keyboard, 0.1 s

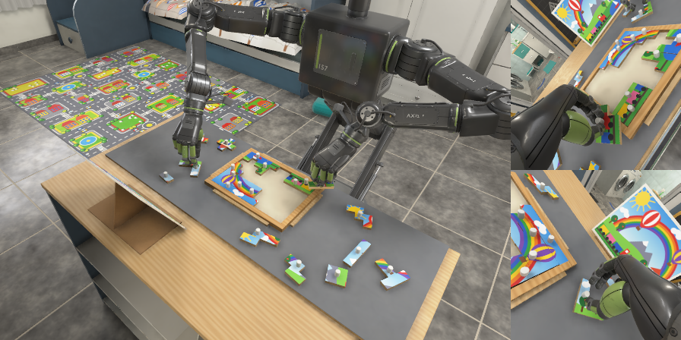R -173 671 843, 0 100 0, -24 0 -97, 22, tips 15 28 124, 24 65 125, 6 65 126, -10 41 66, -22 39 59. L 207 649 724, 1 100 -1, 89 0 45, 6, tips 15 -35 124, 24 -58 126, 7 -55 125, -10 -40 64, -21 -40 57. Base. Camera 732, 2 65 76, 100 -3 0

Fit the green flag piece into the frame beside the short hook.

R> x1 L> a18 f1 w15 e7 x3
